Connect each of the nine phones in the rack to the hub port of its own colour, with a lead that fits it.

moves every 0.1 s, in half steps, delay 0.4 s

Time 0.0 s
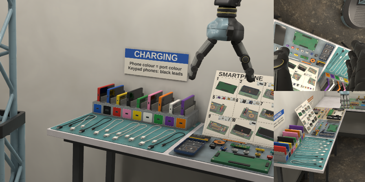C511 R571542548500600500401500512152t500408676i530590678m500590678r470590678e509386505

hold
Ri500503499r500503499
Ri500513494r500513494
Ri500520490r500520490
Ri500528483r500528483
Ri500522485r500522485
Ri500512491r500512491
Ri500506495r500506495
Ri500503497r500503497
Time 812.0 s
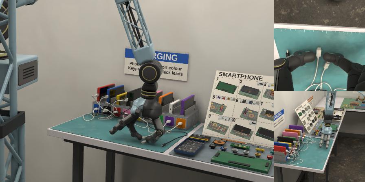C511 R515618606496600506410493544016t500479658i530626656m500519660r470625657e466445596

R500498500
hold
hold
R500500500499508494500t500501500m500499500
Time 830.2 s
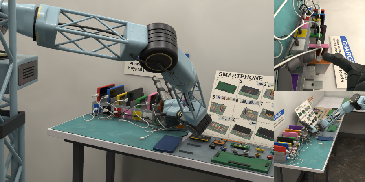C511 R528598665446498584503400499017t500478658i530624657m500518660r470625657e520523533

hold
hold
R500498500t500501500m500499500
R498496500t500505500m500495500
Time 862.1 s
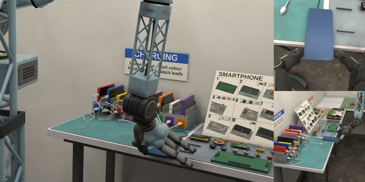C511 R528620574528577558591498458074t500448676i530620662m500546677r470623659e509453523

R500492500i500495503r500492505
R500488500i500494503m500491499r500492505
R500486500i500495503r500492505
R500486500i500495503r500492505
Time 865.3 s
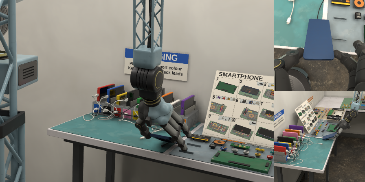C511 R529605577524584548591498459073t500449675i530595677m500546677r470594677e497434526

R500494502498500500500
R501490504495500503500
R502484508493500504500
R504480511491500504500
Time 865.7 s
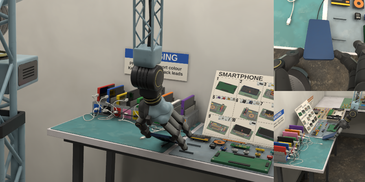C511 R529605577524585548591498459073t500449675i530595677m500546677r470594677e497434526

R505476515489500504500
R508474517489500504500
R508472519487500505500
R508474519487500507500
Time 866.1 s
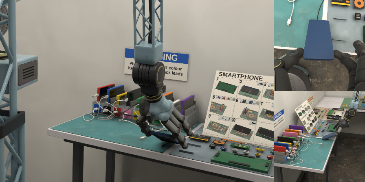C511 R529603578522587544591498459073t500449675i530595677m500546677r470594677e494430527

R508476521487500507500
R510476520487500505500
R509476525487500505500
R509476525489500504500e503502487
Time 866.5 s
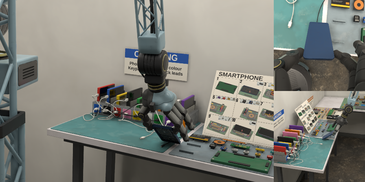C511 R531597582519591536591498459073t500449675i530595677m500546677r470594677e492426524

R509480523489500506500e505504495
R509482525487500507500e506508501
R510484527487500505500
R510484527487498505500
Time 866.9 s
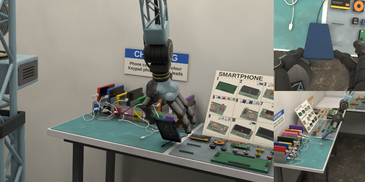C511 R533592586515595527591497459073t500449675i530595677m500546677r470594677e492426520

R510484529489498504500
R512486528489500504500
R512486528487500505500
R512486528487500507500
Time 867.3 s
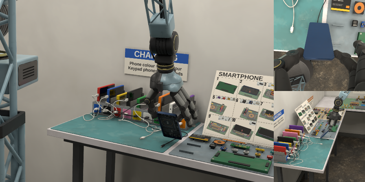C511 R535589591511598518591497459073t500449675i530595677m500546677r470594677e493428522

R512486528487500507500
R510486527489500504500
R510486527490500502500
R509486523492500502500
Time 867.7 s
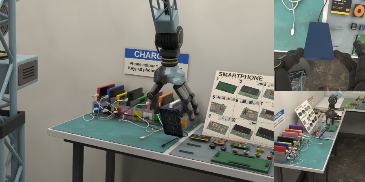C511 R538585597506599508592497460073t500449675i530595677m500546677r470594677e495431526

R508486521
R508488517498500500500
R504490511
R504492509
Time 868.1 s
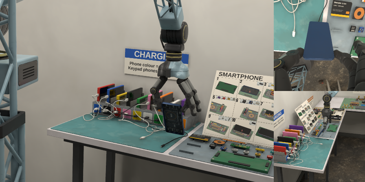C511 R540582603503600500592497460073t500449675i530595677m500546677r470594677e496434531

hold
hold
hold
R500496498500506500500
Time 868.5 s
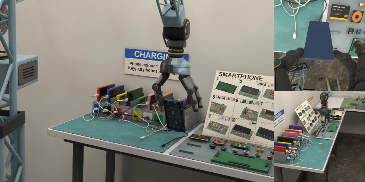C511 R541580606502600499592497460073t500449675i530595677m500546677r470594677e496434533

R502494498500512500500
R501490496500516500500
R503490495500522500500e489488506
R505488493500530500500e488486509
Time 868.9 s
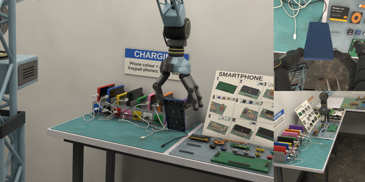C511 R542580606503600499592497460073t500449675i530595677m500546677r470594677e496434533

R507488492500534500500e488486509
R509488492500540500500e488486509
R509488492500546500500
R509490494500548502500e499498494
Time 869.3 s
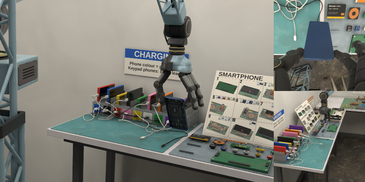C511 R542578605502600499585497447073t500449675i530595677m500546677r470594677e494432534

R511492492500546500500e504502489
R512492489500546500500e502500491
R511492494500548500500e504502491
R511494494500548500500e506504489
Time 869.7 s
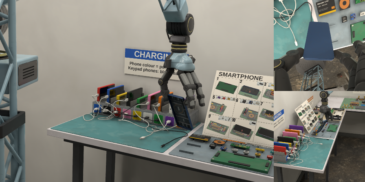C511 R544575604502600498563497423073t500449675i530595677m500546677r470594677e493430535

R511496492500548500500e507506486
R511496494500548500500e505504493
R509496496500548500500e505504493
R509496496502548500500e506504491
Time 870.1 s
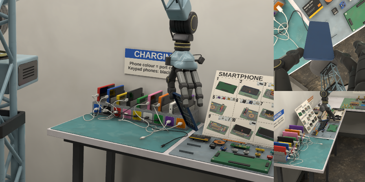C511 R546574602501600498536497407073t500449675i530595677m500546677r470594677e493430533

R511498494502548500500e503502495
R511496494500548500500e505506493
R509498496500548500500e505506495
R511500496500548502500e505506495
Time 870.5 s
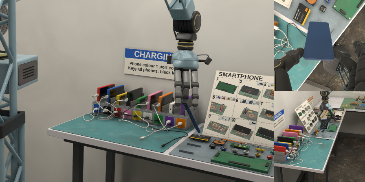C511 R549573601500600497496497400073t500449675i530595677m500546677r470594677e495431531

R511498496500548502500e510510488
R511500496503548504500e514514481
R509500496505548505500e517516472
R509502496508548507500e517518466
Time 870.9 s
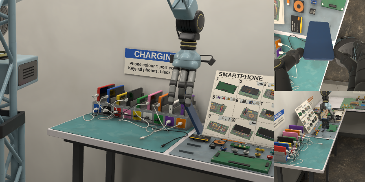C511 R551573599499600498460498408073t500449675i530595677m500546677r470594677e496432530

R511500496508546509500e521524455
R511502494510546508500e524528442
R511502494514546507500e520524441
R509502494518546508500e515524437
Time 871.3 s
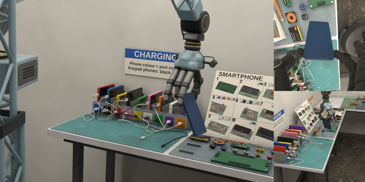C511 R553573599496600501430498429073t500449675i530595677m500546677r470594677e499436524

R507502496518546508500e510518439
R509504494520544506500
R507504494523542503500
R505506495525542503500e500510434
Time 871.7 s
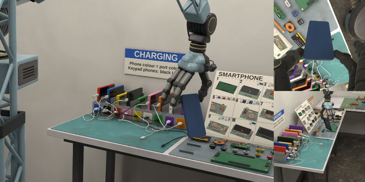C511 R555573598493599512409498458073t500449675i530595677m500546677r470594677e503441512

R505506495527542502500
R505508495529540500500
R504508497528540496500e490498451
R502508498529538494500e492502451
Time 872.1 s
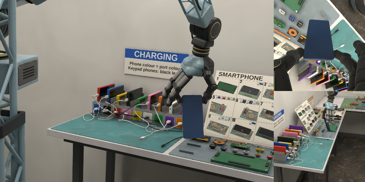C511 R557574598495596526401499486073t500449675i530595677m500546677r470594677e503442504

R503512495531536491500e495506456
R502514498532532489500e497508468
R500516500534526487500e502512479
R500518500536516484500
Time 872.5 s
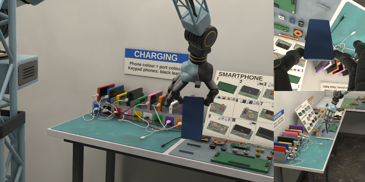C511 R558576597509588547402499521073t500449675i530595677m500546677r470594677e502443490

R502522498534504485500
R502522498526500486500e521564455
R500520500518498490500e515546476
R497516505511498494500
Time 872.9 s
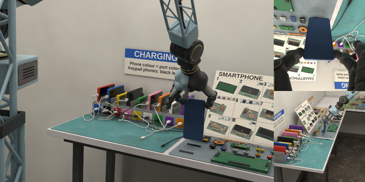C511 R560579597527573562409499542073t500449675i530595677m500546677r470594677e502446484

R500512500505500497500
R502508498
R500502502502500500500
hold
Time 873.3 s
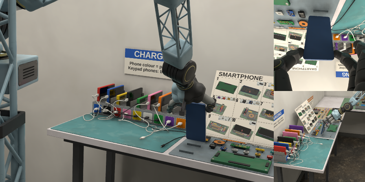C511 R560583598533559574409499542073t500449675i530595677m500546677r470594677e506457477

R500500498
hold
R498500500
R501500504e500486518
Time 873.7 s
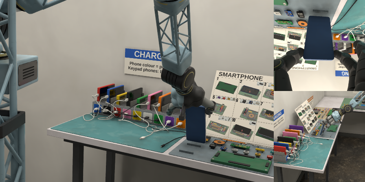C511 R560584598534557575409499542073t500449675i530595677m500546677r470594677e506458477

R504500509e502484528
R505500515
R505502515
R507502515e504492530
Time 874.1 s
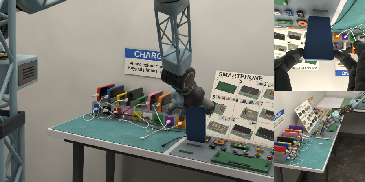C511 R560584598534557575409499542073t500449675i530595677m500546677r470594677e506458478

R508502517e504492530
R505506515e506502519
R503512505e506508509
R498512498e505508503
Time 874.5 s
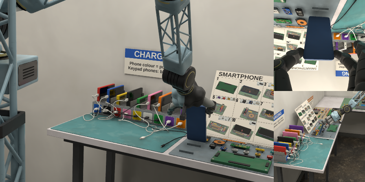C511 R561585600534557575409499542073t500449675i530595677m500546677r470594677e507457481

R494508491e501504496
R493506485e498500490
R492506481e498500488
R490506482e496498491
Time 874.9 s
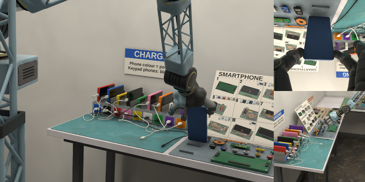C511 R563586603534557575409499542073t500449675i530595677m500546677r470594677e509458485

R490508482
R490510480498500500500e497492505
R489514478e497482517
R487514478495500503500e496476528
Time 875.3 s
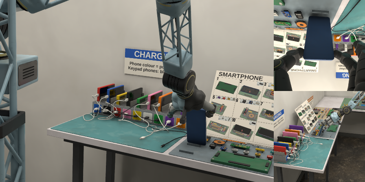C511 R561588600534557575409499542073t500449675i530595677m500546677r470594677e508458484

R487516478491500504500e493470534
R492514481487500505500
R493514485483500508500
R493514487482500510500
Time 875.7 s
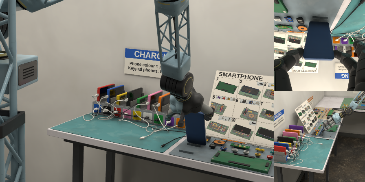C511 R559591595534558574409499542073t500449675i530595677m500546677r470594677e507454486

R494514489480500510500
R494512491479500508500
R496512493479500508500
R496512493478500511500
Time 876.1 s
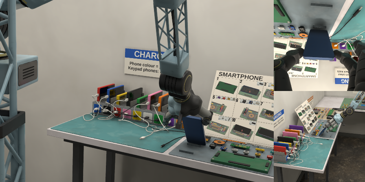C511 R557594591531566568409499542073t500449675i530595677m500546677r470594677e506449491

R496512491478500511500
R494512493479500508500
R494514493479502508500
R496514493478502511500
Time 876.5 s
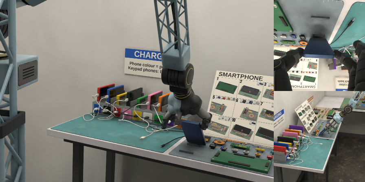C511 R555597588526578558409499542073t500449675i530595677m500546677r470594677e505446495

R496514493478500511500
R496516493479500508500
R495516497479500508500
R495518495481500508500
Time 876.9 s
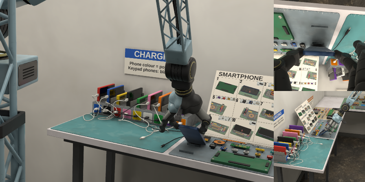C511 R554600586521587545410499543073t500449675i530595677m500546677r470594677e505445500

R496520493481500508500
R496522493481500508500
R497522495485500505500
R496522493489502504500
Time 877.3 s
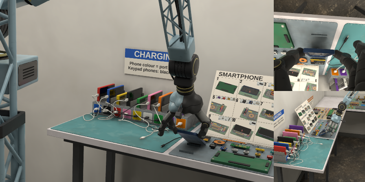C511 R553603584514594531410499543073t500449675i530595677m500546677r470594677e506447505

R497522495493502504500
R497518496496500501500
R497514496
R497508496
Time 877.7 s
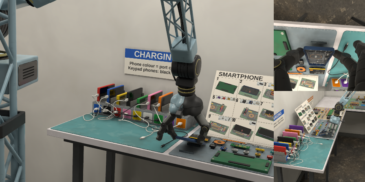C511 R552608582509598520410500543073t500449675i530595677m500546677r470594677e508450510

hold
hold
hold
Rt500507500i500505497r500505498
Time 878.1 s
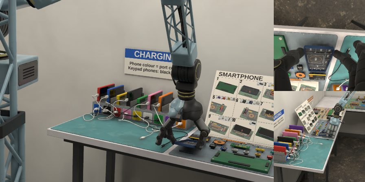C511 R552612581509598518410500544073t500449675i530595677m500546677r470594677e509451512

hold
R500500500i500505497r500505497
Ri500505497r500505497
Ri500505497r500505497
Ri500505497r500505497
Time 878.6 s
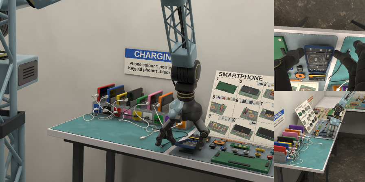C511 R552612581509598517410500544073t500449676i530597675m500546677r470596676e509451512

Ri500505497r500505497
hold
hold
R500502500498500500500
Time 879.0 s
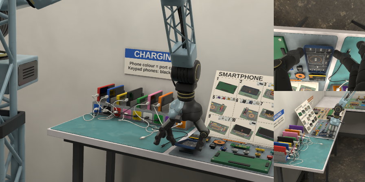C511 R552612581509598517410500544074t500448676i530602672m500545677r470601673e509451512

R500506500498500502500
R498508500496500503500
R500510498496500503500
R500510498495500503500
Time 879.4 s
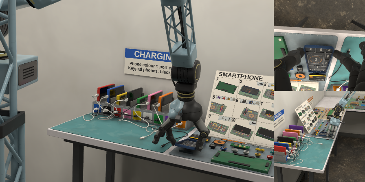C511 R552612581509598517410500544073t500449676i530607670m500545677r470606670e509451512

R499512496
R500512498496500503500
R498512498495500503500
R498508498
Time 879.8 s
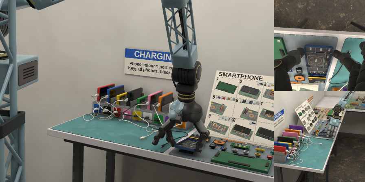C511 R552614581507599515410500544073t500449676i530607669m500545677r470606670e510454513

R500508498496500503500
hold
R500506498
hold
